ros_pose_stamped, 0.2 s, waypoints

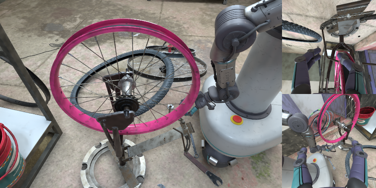R 301 -89 674, 18 87 -47, 93 -31 -22, 83, tips 0 -50 96, 8 49 97, -8 49 97. L 278 130 321, 72 3 -70, -5 100 0, 32, tips 0 22 96, 8 -21 96, -8 -21 97. Camera 360 595 877, 11 -68 -73, -99 -15 -1
right_pose: {position: {x: 0.3013, y: -0.0886, z: 0.6742}, orientation: {x: -0.726, y: -0.455, z: -0.356, w: 0.373}}
right_gripper: {position: 0.0832}
right_thumb: {thumb_x: 0.0000, thumb_y: -0.0498, thumb_z: 0.0961}
right_index: {index_x: 0.0076, index_y: 0.0490, index_z: 0.0969}
right_middle: {middle_x: -0.0076, middle_y: 0.0490, middle_z: 0.0969}
left_pose: {position: {x: 0.2779, y: 0.1303, z: 0.3214}, orientation: {x: -0.020, y: 0.921, z: 0.010, w: 0.389}}
left_gripper: {position: 0.0316}
left_thumb: {thumb_x: 0.0000, thumb_y: 0.0220, thumb_z: 0.0963}
left_index: {index_x: 0.0076, index_y: -0.0209, index_z: 0.0964}
left_middle: {middle_x: -0.0076, middle_y: -0.0209, middle_z: 0.0965}

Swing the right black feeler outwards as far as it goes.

right_pose: {position: {x: 0.3012, y: -0.0888, z: 0.6737}, orientation: {x: -0.726, y: -0.456, z: -0.356, w: 0.373}}
left_pose: {position: {x: 0.2860, y: 0.1173, z: 0.3134}, orientation: {x: -0.020, y: 0.921, z: 0.010, w: 0.389}}
left_gripper: {position: 0.0314}
left_index: {index_x: 0.0076, index_y: -0.0214, index_z: 0.0958}
left_middle: {middle_x: -0.0076, middle_y: -0.0214, middle_z: 0.0971}
